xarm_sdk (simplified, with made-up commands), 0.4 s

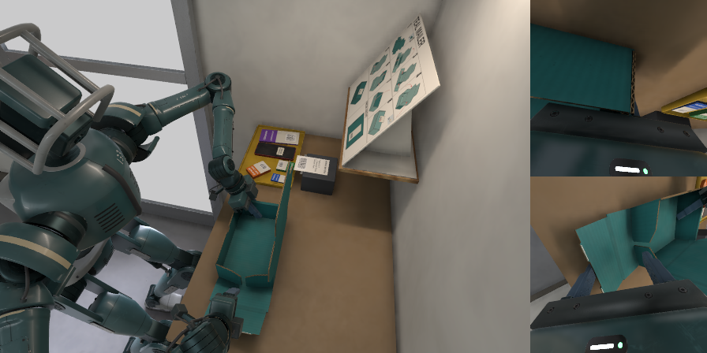R 440 -179 868, 4 61 -79, 5 79 61, 81. L 448 158 821, 50 -3 -86, 6 100 0, 10. Base. Camera 565 -461 1637, -10 69 -72, 99 15 0
right.set_servo_cartesian([439.6, -179.2, 868.4, 142.4, 0.4, 176.4])
right.set_gripper_position(622)
left.set_servo_cartesian([447.8, 157.6, 820.6, -179.7, 30.3, 176.9])
left.set_gripper_position(73)
base.move(0.0, 0.0, 0.0)

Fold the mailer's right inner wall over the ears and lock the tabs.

right.set_servo_cartesian([441.2, -162.5, 870.9, 143.4, 0.1, 176.4])
right.set_gripper_position(538)
left.set_servo_cartesian([446.5, 158.3, 806.5, -179.9, 31.6, 176.7])
left.set_gripper_position(64)
base.move(0.0, -0.1, 0.0)
